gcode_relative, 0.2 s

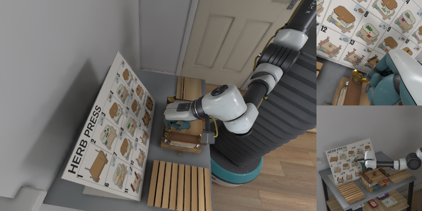R 597 -265 121, 2 -1 -100, 41 -91 2, 0, tips 21 44 80, 16 57 127, 7 44 74, -10 41 66, -22 39 60. Base. Camera 841 -141 608, -46 -37 -80, -70 71 8

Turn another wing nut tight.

G4 P0
